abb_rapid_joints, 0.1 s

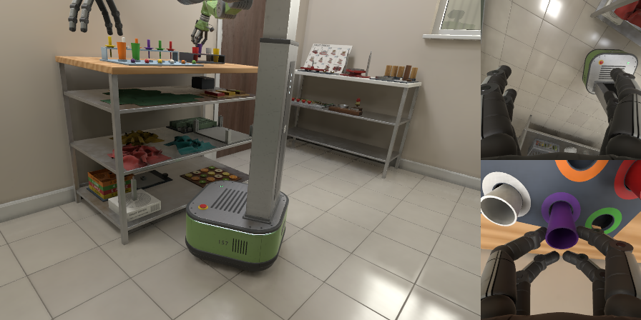R joints 49 40 26 41 156 110 21, 545 -655 974, 33 -8 -94, 24 97 0, 33, tips 18 -23 147, 18 26 147, -18 10 143, -18 -10 143. L joints 51 -22 90 48 112 157 152, 333 503 987, 0 0 -100, 0 -100 0, 126, tips 18 74 147, 18 -74 147, -18 -74 147, -18 74 147. Torso joints 738. Base. Camera -342 1299 962, 25 -91 -34, -95 -29 7
T_ROB_R: MoveAbsJ [49.0,39.8,25.9,40.9,156.1,109.6,21.2], vmax, fine, tool0;
T_ROB_R: g_MoveTo 32.9;
T_ROB_R: Set_thumb [18.3,-22.8,146.9];
T_ROB_R: Set_index [18.4,26.1,147.0];
T_ROB_R: Set_middle [-18.4,9.7,142.9];
T_ROB_R: Set_ring [-18.4,-10.0,142.9];
T_ROB_L: MoveAbsJ [50.7,-21.9,89.5,48.4,112.4,156.7,151.7], vmax, fine, tool0;
T_ROB_L: g_MoveTo 126.1;
T_ROB_L: Set_thumb [18.4,74.0,146.6];
T_ROB_L: Set_index [18.4,-74.1,146.5];
T_ROB_L: Set_middle [-18.4,-74.1,146.5];
T_ROB_L: Set_ring [-18.4,74.1,146.5];
Set_torso [738.4];
Set_base [0.0,0.0,0.0];

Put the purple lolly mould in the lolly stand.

T_ROB_R: MoveAbsJ [49.0,39.2,24.2,41.1,157.6,106.6,22.3], vmax, fine, tool0;
T_ROB_R: g_MoveTo 18.5;
T_ROB_R: Set_thumb [18.3,-12.0,143.7];
T_ROB_R: Set_index [18.4,10.1,142.7];
T_ROB_R: Set_middle [-18.4,9.6,142.9];
T_ROB_R: Set_ring [-18.4,-9.6,142.8];
Set_base [-0.2,0.0,0.0];
